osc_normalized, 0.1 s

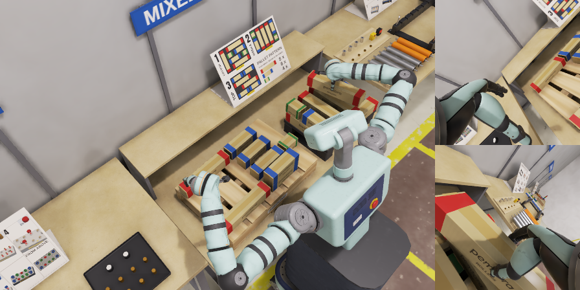R 465 -523 321, 0 1 -100, 16 -99 -1, 51, tips 13 8 105, 17 72 105, 4 72 105. L 397 398 496, 0 0 -100, -100 0 0, 81, tips 13 10 103, 18 -89 104, 3 -90 105. Base. Camera -234 722 1674, 50 -35 -80, -67 -74 -9

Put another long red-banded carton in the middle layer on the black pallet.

[-0.005, -0.140, -0.011, 0.000, -0.001, -0.071, 0.08, 0.000, 0.000, 0.000, 0.000, 0.000, 0.000, 0.000, 0.000, 0.000, 0.000, 0.000, 0.000, 0.000, 0.000, 0.000, -1.00, 0.000, 0.000, 0.000, 0.000, 0.000, 0.000, 0.000, 0.000, 0.000, 0.000, 0.000, 0.000]
